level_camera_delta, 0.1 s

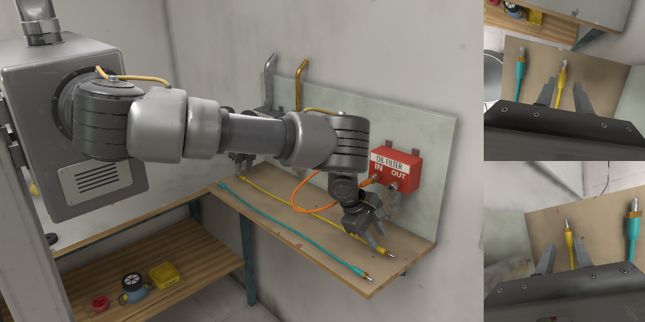R 307 673 853, 47 88 5, -66 40 -64, 35. L -45 678 1297, -12 96 26, 81 -6 59, 35. Camera 720, -3 44 90, 100 7 0

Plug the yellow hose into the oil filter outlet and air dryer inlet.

R501503500501502500500 L498503503500498501500
